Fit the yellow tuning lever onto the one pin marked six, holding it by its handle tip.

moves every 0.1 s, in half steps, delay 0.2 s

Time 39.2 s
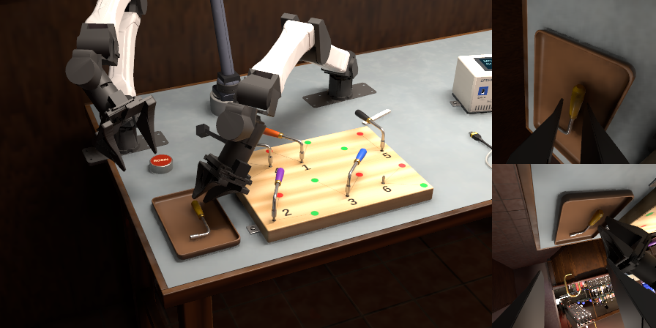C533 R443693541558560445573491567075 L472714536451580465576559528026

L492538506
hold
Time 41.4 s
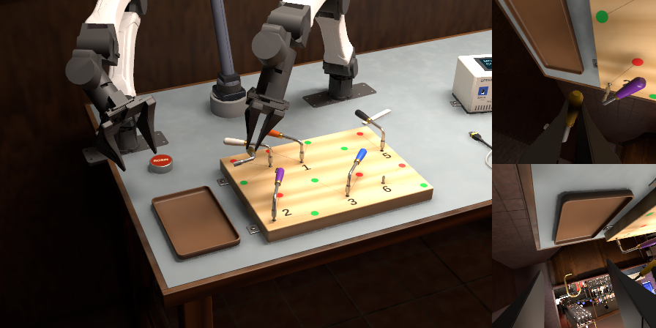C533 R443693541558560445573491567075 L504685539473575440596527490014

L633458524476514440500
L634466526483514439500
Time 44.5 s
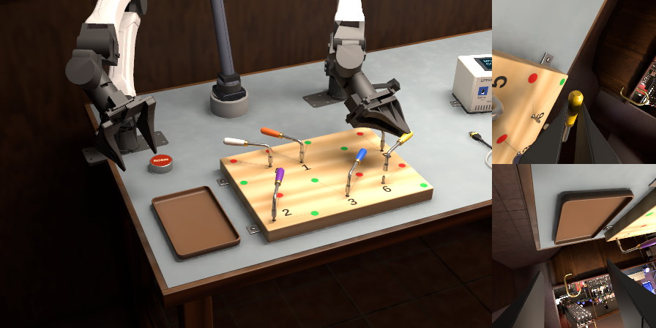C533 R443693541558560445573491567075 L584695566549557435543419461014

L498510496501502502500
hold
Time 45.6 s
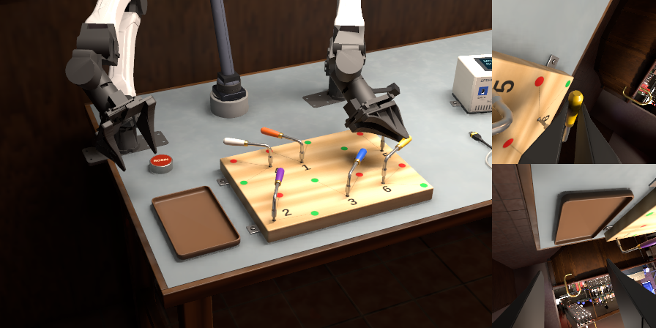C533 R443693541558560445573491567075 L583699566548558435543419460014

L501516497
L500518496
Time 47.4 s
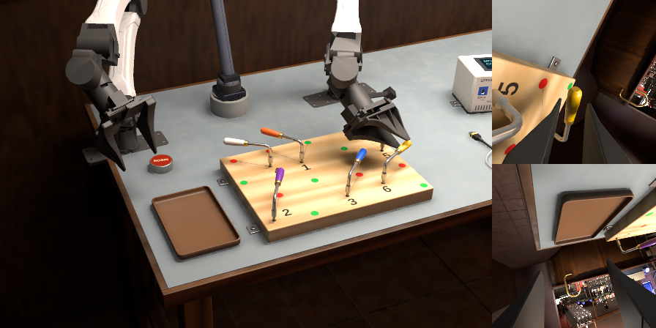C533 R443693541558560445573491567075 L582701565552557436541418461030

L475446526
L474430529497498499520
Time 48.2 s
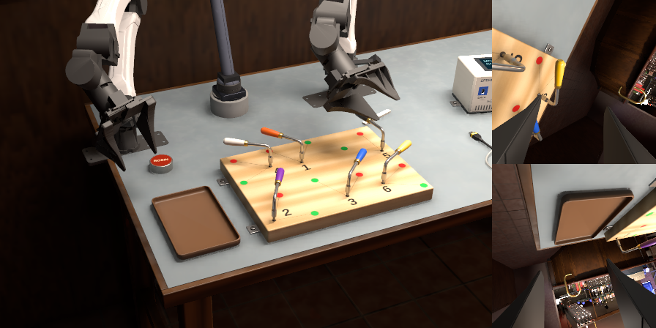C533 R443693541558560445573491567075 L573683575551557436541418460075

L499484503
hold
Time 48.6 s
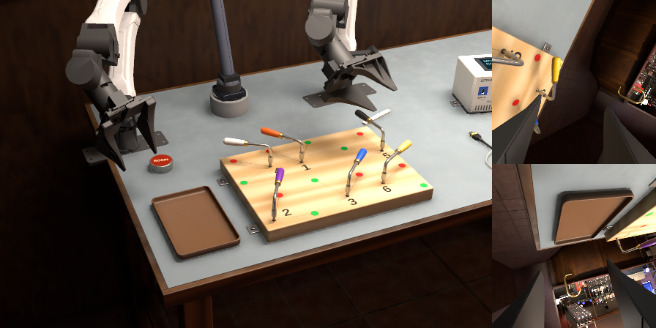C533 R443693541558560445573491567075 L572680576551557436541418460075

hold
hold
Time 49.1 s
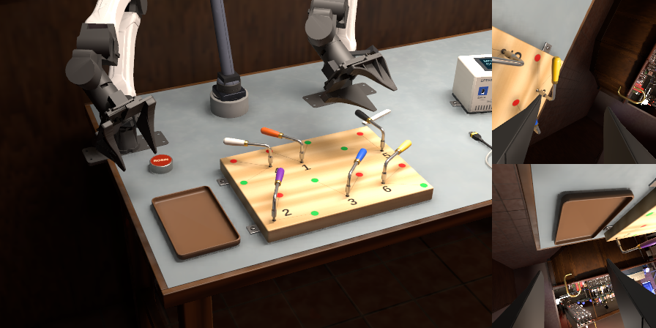C533 R443693541558560445573491567075 L572680576551557436541418460075

done
